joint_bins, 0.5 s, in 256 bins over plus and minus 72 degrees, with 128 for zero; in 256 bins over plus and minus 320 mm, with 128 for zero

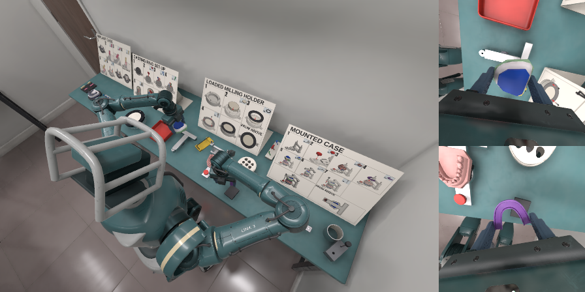R joints 104 31 -102 127 -84 79 62, 319 -77 104, 1 0 -100, 54 -84 1, 73. L joints 110 78 -105 123 96 -91 -34, 360 332 132, 1 0 -100, 98 19 1, 71. Torso joints 381. Base. Camera 122 -375 947, 31 46 -83, 72 -69 -11

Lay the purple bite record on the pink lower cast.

125 114 133 114 130 131 56 138 128 128 128 128 128 128 128 132 128 128 128 128
